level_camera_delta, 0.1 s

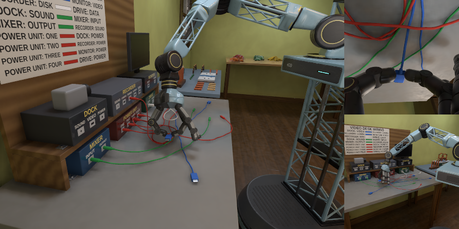R 0 359 722, 4 91 -41, 99 -10 -12, 14, tips 0 -22 158, 30 105 172, 0 15 161, -30 94 177. Camera 421, 1 35 94, 100 -2 0

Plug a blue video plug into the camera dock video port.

R478472478501515500487t500510495i500500499m500482490r500500500
